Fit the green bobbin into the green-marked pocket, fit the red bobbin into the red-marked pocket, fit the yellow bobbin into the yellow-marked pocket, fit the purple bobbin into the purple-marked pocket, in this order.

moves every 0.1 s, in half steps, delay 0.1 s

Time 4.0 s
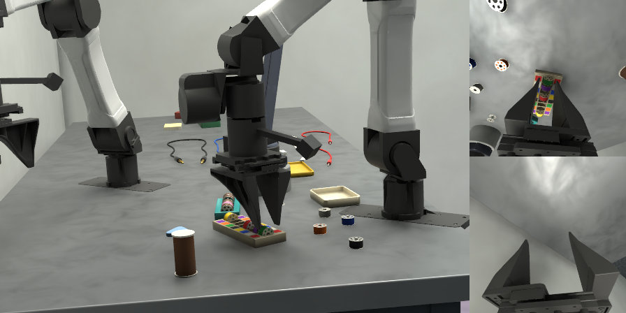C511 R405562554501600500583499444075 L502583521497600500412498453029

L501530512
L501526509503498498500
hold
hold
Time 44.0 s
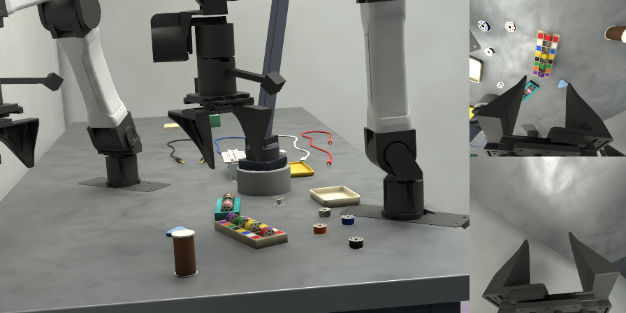C511 R405562554501600500583499444075 L493560531497600501411498454075

L499488484496500498500
hold
L496498493
hold
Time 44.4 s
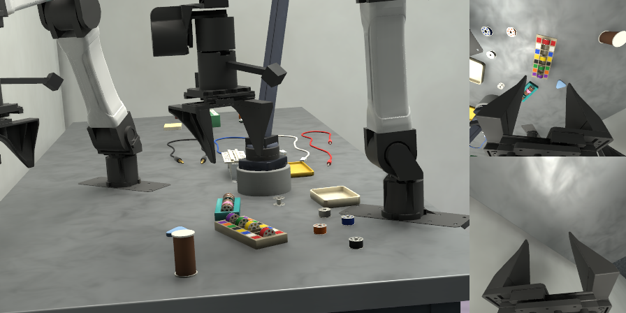C511 R405562554501600500583499444075 L493558529497600500411498454075

hold
hold
hold
hold
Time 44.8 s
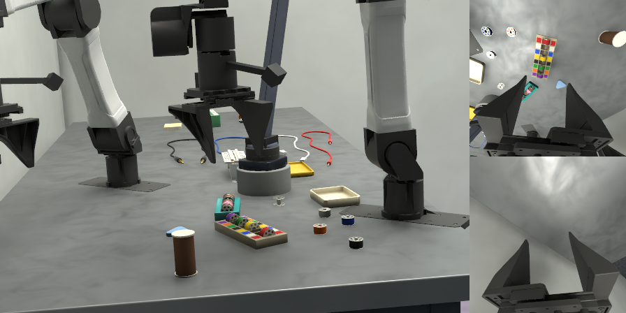C511 R405562554501600500583499444075 L493559529497600500411498454075

hold
hold
hold
hold
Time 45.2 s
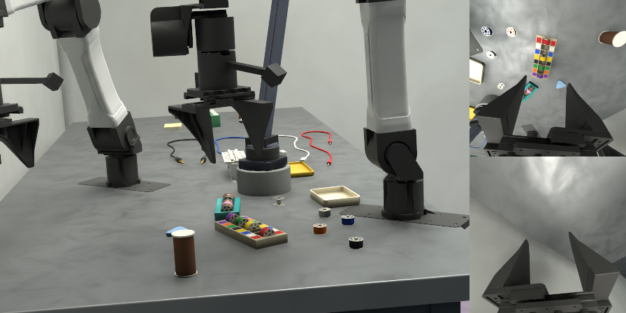C511 R405562554501600500583499444075 L493559529497600500411498454075

done
